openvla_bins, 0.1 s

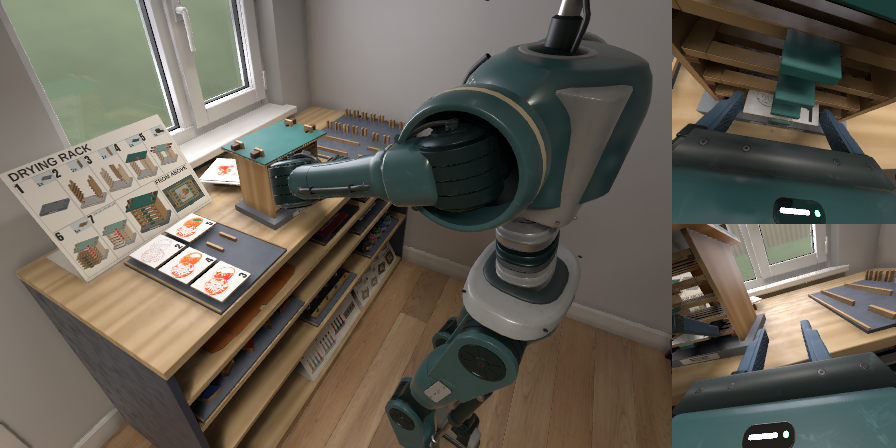R 67 -163 1201, -79 -36 50, 62 -48 63, 46. L -108 -92 1110, -60 21 77, 62 -48 62, 106. Base. Camera 654, -2 -80 -60

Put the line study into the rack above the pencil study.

128 128 128 128 128 128 107 131 129 126 128 128 128 245 128 128 128
